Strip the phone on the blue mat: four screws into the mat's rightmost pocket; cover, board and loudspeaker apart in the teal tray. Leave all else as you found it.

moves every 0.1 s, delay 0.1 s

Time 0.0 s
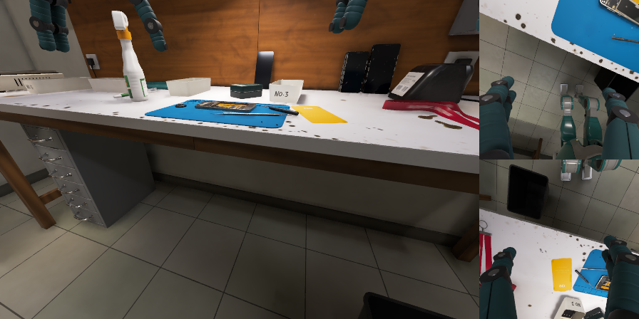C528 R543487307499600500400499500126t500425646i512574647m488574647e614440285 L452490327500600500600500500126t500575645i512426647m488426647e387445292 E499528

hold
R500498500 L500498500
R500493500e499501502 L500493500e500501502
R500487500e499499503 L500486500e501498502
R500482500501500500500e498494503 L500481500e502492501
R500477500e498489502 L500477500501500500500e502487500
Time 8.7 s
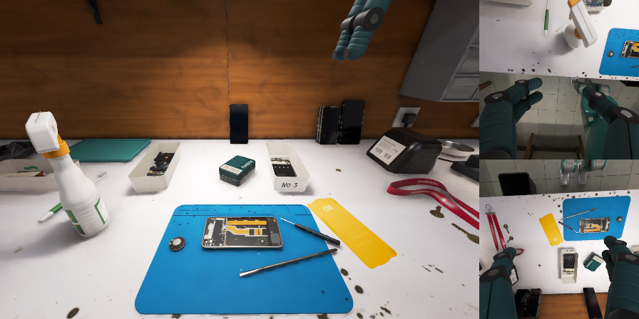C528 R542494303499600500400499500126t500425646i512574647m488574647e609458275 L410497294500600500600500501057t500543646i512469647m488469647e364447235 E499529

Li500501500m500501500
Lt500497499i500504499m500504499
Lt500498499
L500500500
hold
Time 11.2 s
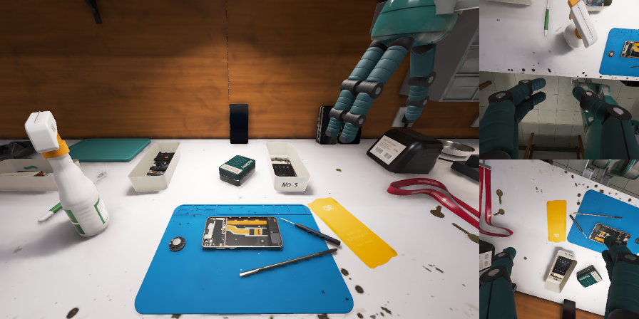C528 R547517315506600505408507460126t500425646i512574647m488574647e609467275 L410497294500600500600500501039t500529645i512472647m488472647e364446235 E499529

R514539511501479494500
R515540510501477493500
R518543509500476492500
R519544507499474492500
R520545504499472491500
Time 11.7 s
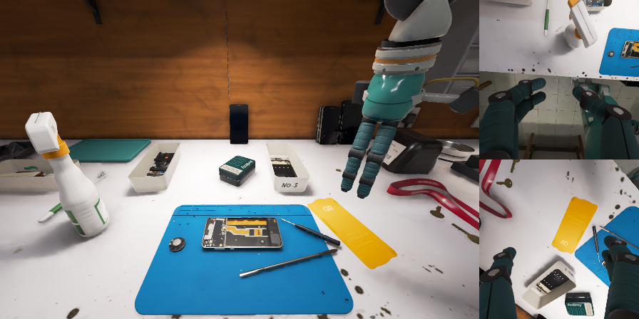C528 R556539320515598510433517428126t500425646i512574647m488574647e610475274 L410497294500600500600500501039t500529645i512472647m488472647e364447235 E499529

R520546504499469490500
R513545510502465491500
R494536525509460494500e495508503
R472520536516459498500e490500509
R455506540520458501500e488497511
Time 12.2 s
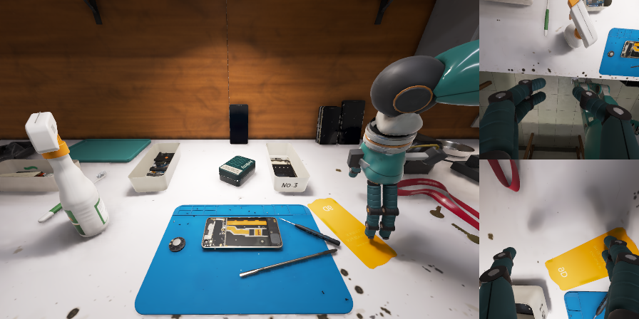C528 R562563327520595526491528404126t500425646i512574647m488574647e609483273 L410497294500600500600500501039t500529645i512472647m488472647e364447235 E499529

R447506534521457502500m500491504e487500510
R441507527521455502500m500479510e486502510
R438506519523455503500m500467518e487504509
R438502512524456506500m500462521e490507506
R440498501520460510500m500453525e495509502
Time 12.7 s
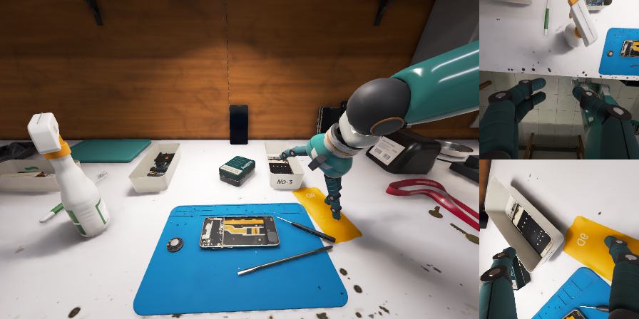C528 R534560344485582556562552441126t500425645i512574646m488606626e600476281 L410497294500600500600500501039t500529645i512472647m488472647e364447236 E499529

R444495490516462513500m500447524e500512499
R449493481513462513500m500451516e503513497
R455487473513460510500m500472506e504508497
R460482463510461508500m500507499
R462482455505463509500m500524495
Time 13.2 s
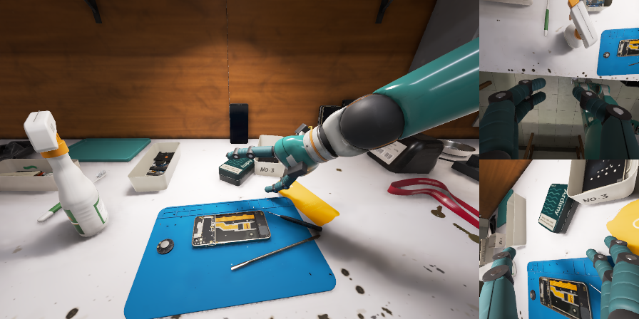C529 R505554337437564544574566510119t500425646i512574647m488547653e596471284 L410496294500600500600500501039t500529645i512472647m488472647e364446235 E499529

R465479454501467510500m500526494e503510497
R472482453499471508500m500516495e504513496
R482487453499473504500e504513496
R491491457500474500500e503512497
R500497461501475497500e502512497
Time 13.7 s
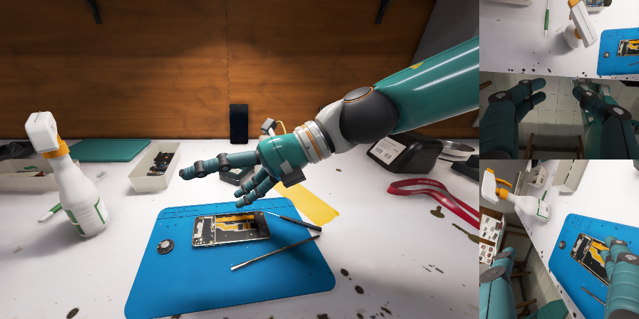C528 R489545311415553500546573550126t500425646i512574647m488573647e597475283 L410497294500600500600500501039t500529645i512472647m488472647e364446235 E499529

R507503466501477494500e502511497
R512507473502480491500e501510497
R517511480504482488500e501510497
R521512486505485486500e502509497
R524513493505488485500e502509497
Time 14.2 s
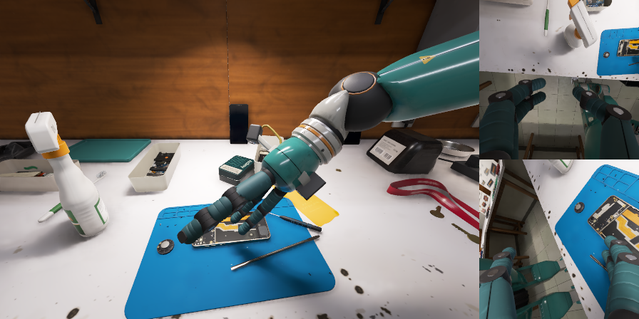C528 R494547293430565470532566568126t500425645i512574647m488574647e598481282 L410497294500600500600500501039t500529645i512472647m488472647e364446235 E499529

R526514499506490484500e501508498
R526513505507492484500e501507498
R526512508508495484500e501507498
R526510512509497484500e501506497
R526508514509499485500e501505497
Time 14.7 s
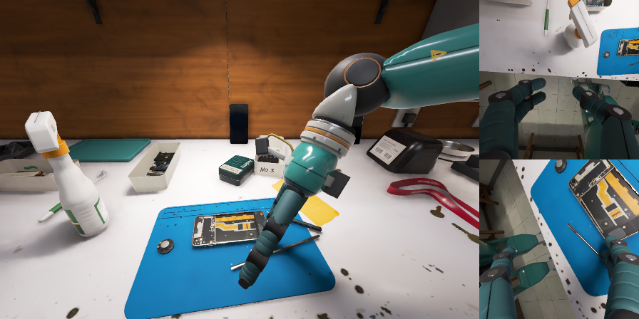C528 R508555293457585470536546581126t500425645i512574647m488574647e599485280 L410497294500600500600500501039t500529645i512472647m488472647e364446235 E499529

R525506516508500485500e501505498
R524505516508501486500e501506499
R522502516508502487500e501505498
R520500516508503489500e501503498
R518500514507503490500e501503498
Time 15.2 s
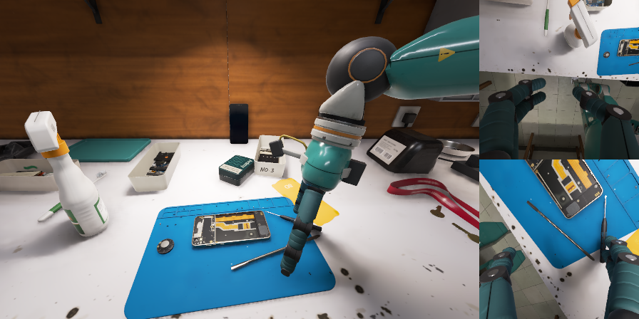C528 R523558302481597485546522586126t500425645i512574647m488574647e600488279 L410497294500600500600500501039t500529645i512472647m488472647e364446235 E499529

R517500512506503491500e500504499
R514498512506503492500e500503499
R512498510505503494500e500502499
R509499507504503495500e500502499
R507499505503502496500e500501499
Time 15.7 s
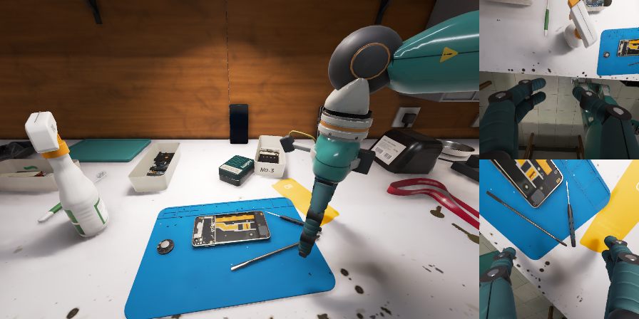C528 R532557309496600497553505584126t500425645i512574647m488574647e600489278 L410497294500600500600500501039t500529645i512472647m488472647e364446235 E499529

R504499504502501498500e500501500
R502500502
hold
hold
hold
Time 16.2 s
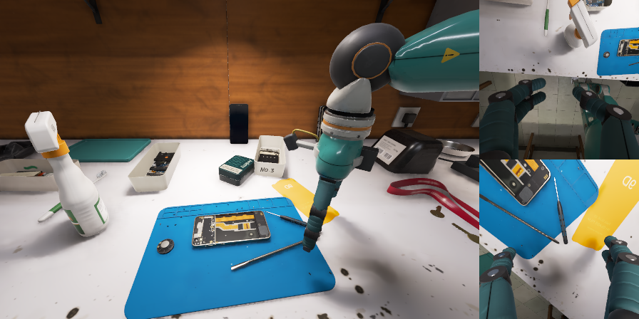C528 R534557311500600500555500583126t500425645i512574647m488574647e601490277 L410497294500600500600500501039t500529645i512472647m488472647e364446235 E499529

hold
Rt500509500i500491500m500492500
Rt500512500i500488500m500488500
Rt500511500i500489500m500489500
Rt500509499i500489499m500490499
Rt500507500i500489500m500489500
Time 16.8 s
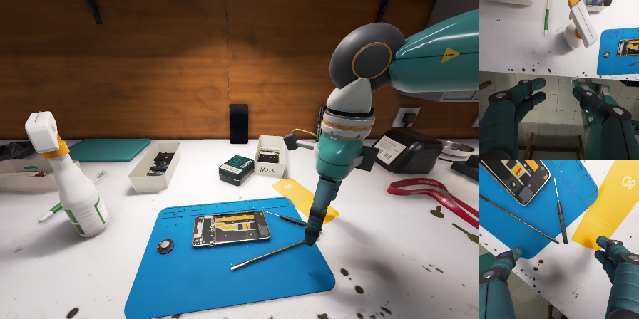C528 R534557311500600500555500583108t500437646i512562647m488562647e601490277 L410497294500600500600500501039t500529645i512472647m488472647e364446235 E499529

Rt500506500i500489500m500489500
Rt500506500i500488500m500488500
Rt500507500i500488497m500489497
Rt500507499i500488492m500489492
Rt500508500i500487486m500487487
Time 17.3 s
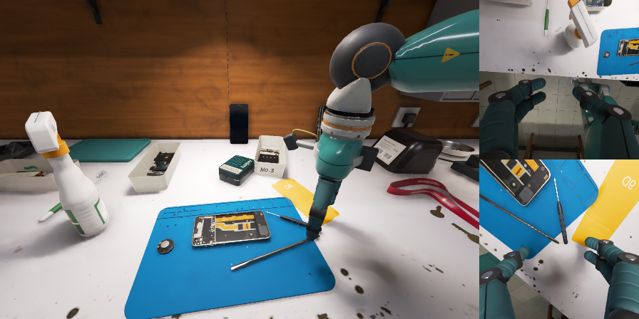C528 R534557311500600500555500583079t500447646i512543645m488544645e601490277 L410497294500600500600500501039t500529645i512472647m488472647e364447235 E499529

Rt500509497i500489487m500488487
Rt500509494i500490491m500489491
Rt500509491i500490497m500490496
Rt500512487i500494499m500491499
Rt500511490i500495500m500495500
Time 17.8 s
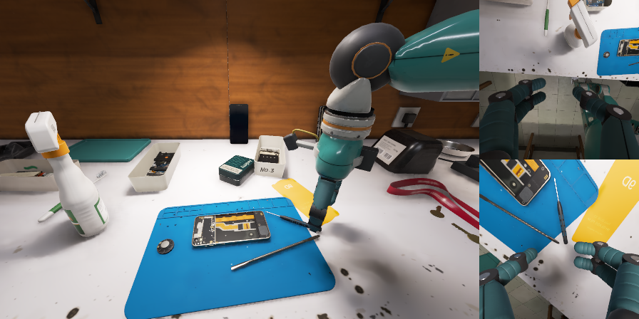C528 R534557311500600500555500583048t500461638i512526631m488526631e601490277 L410497294500600500600500501039t500529645i512472647m488472647e364447235 E499529

Rt500509494i500496500m500496500
Rt500506498i500496500
Rt500505499
Rt500505500
Rt500505499i500499499m500499499
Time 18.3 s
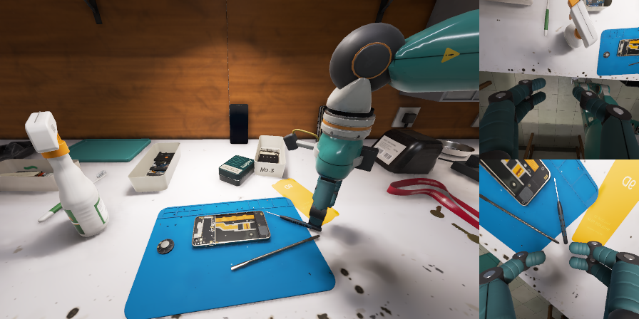C528 R534557311500600500555500583030t500474630i512521631m488521631e601490277 L410497294500600500600500501039t500529645i512472647m488472647e364447235 E499529

Rt500505499i500498499m500497499
Rt500500499i500499500m500499500
Rt500501499i500498499m500498499
Rt500500501i500501501m500501501
Rm500501500
R501500506500497500500t500492501i500510500m500510500
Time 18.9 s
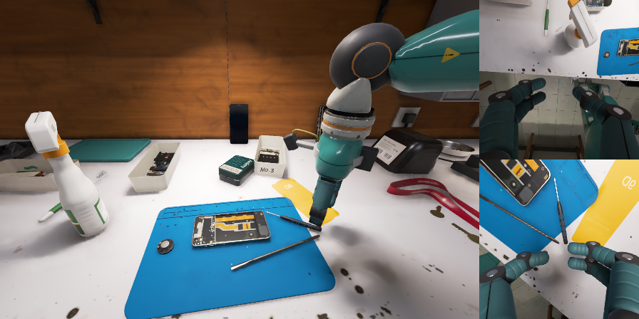C528 R534557311500600500555500583024t500478629i512519630m488519630e601490277 L410497294500600500600500501039t500529645i512472647m488472647e364447235 E499529

R503501518500491499500t500487502i500514502m500514502
R504502526500486499500t500488502
R504502528501485500500
R504501529501485500500i500503501m500503501
R504502528500485500500
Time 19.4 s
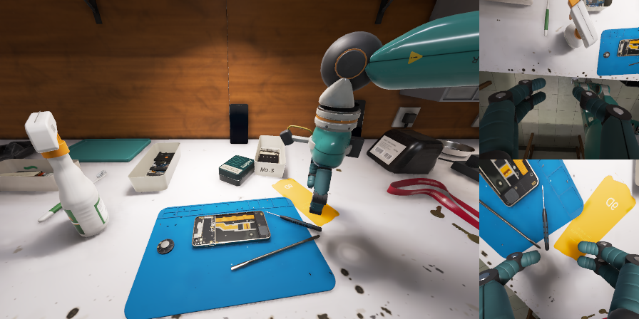C528 R536558322500600500537500593050t500465631i512533632m488533632e597488280 L410497294500600500600500501039t500529645i512472647m488472647e364447235 E499529

R504503526500486500500
R504505523501489500500
R504507521501490500500
R504507520501491500500
R503510515500493500500
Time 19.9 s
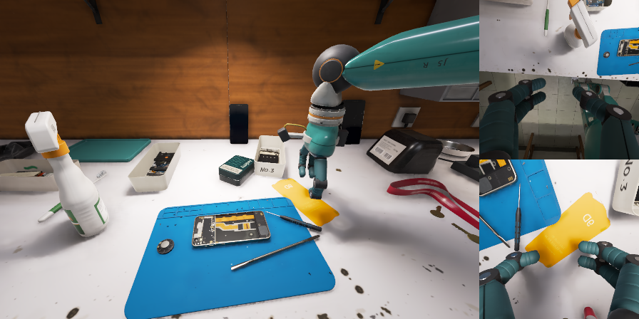C528 R538560335500600500515500599052t500465632i512534633m488533633e591488283 L410497294500600500600500501039t500529645i512472647m488472647e364447235 E499529

R502514507
R500514501
hold
R500501500
hold
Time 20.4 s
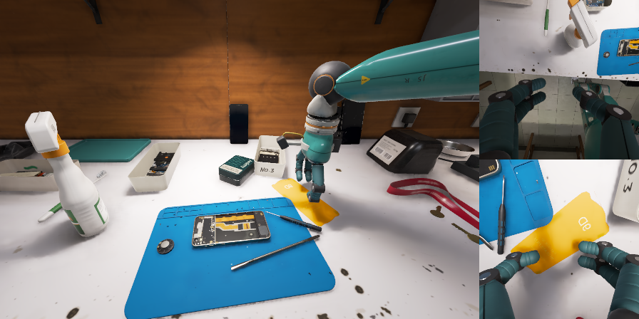C528 R538565338500600500511500599052t500465632i512534633m488534633e588490284 L410497294500600500600500501039t500529645i512472647m488472647e364447235 E499529

hold
R500501500
R500503500
R500505500
R500506500
R500506500
R500506500
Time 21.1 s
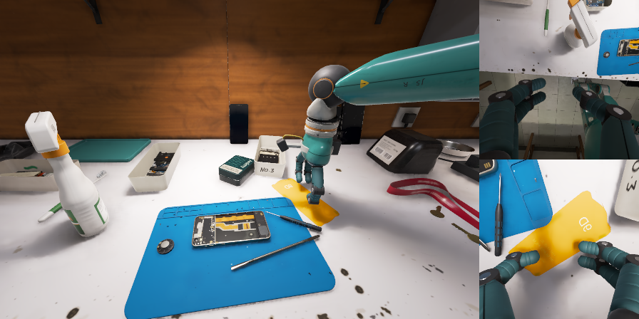C528 R538567338500600500511500599052t500465632i512534633m488534633e587491284 L410497294500600500600500501039t500529645i512472647m488472647e364447235 E499529

R500506500
R500506500
R500505500
R500505500
R500504500
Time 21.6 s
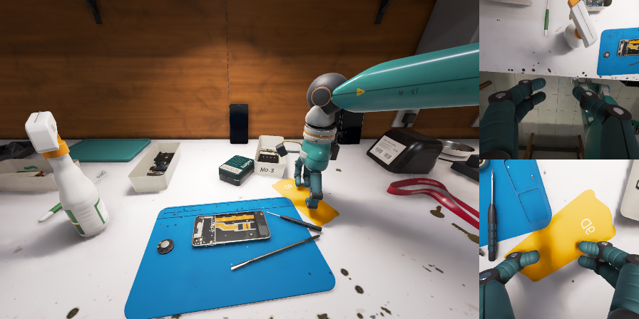C528 R538570338500600500511500599052t500465632i512534633m488534633e586493284 L410497294500600500600500501039t500529645i512472647m488472647e364447235 E499529

hold
hold
R500500500
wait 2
R499500500
R498500500
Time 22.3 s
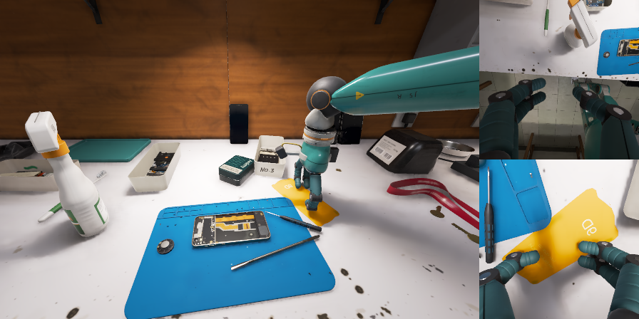C528 R538571338500600500511500599052t500465632i512534633m488534633e586493284 L410497294500600500600500501039t500529645i512472647m488472647e364447235 E499529

R497501500
R497501499
R498502499
R499503500
R500504500
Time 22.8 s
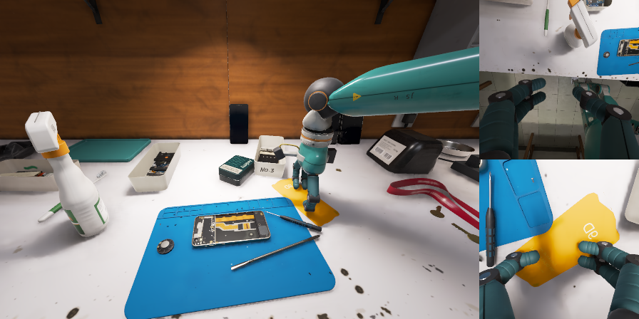C528 R537572338500600500511500599052t500465632i512534633m488534633e585494284 L410497294500600500600500501039t500529645i512472647m488472647e364446235 E499529

R500500500
hold
hold
hold
hold
hold
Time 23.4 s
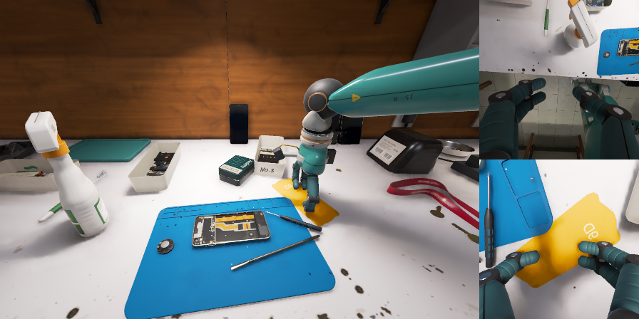C528 R537572338500600500511500599052t500465631i512534633m488534633e585494284 L410497294500600500600500501039t500529645i512472647m488472647e364447236 E499529

hold
hold
R503501499
R507501498
R509502498
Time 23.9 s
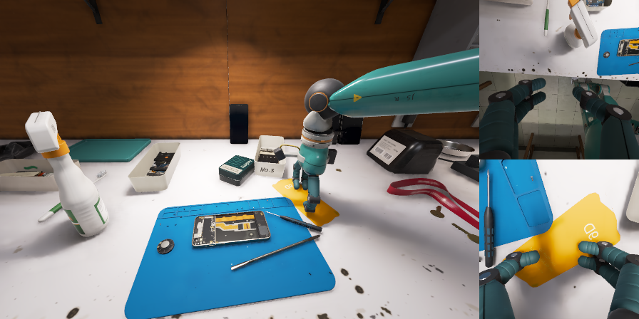C528 R538572338500600500511500599051t500465631i512534633m488533633e586494284 L410497294500600500600500501039t500529645i512472647m488472647e364446235 E499529

R509502498
R510502496
R511502492i500501501
R511502490
R511502489t500500501
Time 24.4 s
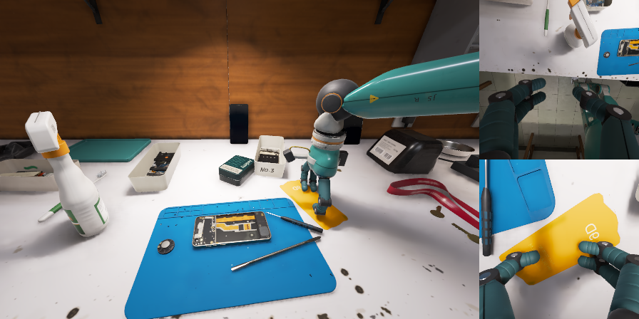C528 R543572335500600501511499599051t500465631i512534633m488533633e590493282 L410497294500600500600500501039t500529645i512472647m488472647e364447235 E499529

R510502486500501500500
R509502481500502500500
R509502478499503500500
R509502478499504500500
R509502478499504500500i500499500
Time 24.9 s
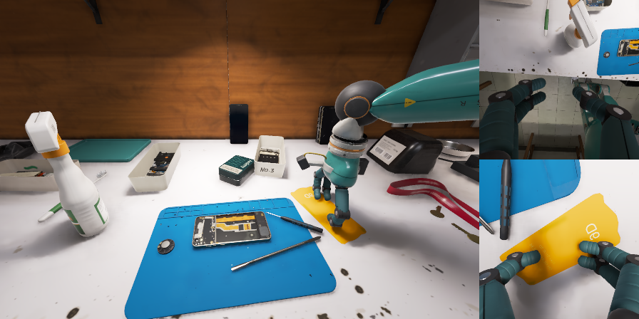C528 R548572327500600501514499599051t500466632i512534633m488534633e599493277 L410497294500600500600500501039t500529645i512472647m488472647e364447236 E499529

R509502479499504500500
R507502485t500498501
R503502492
hold
hold
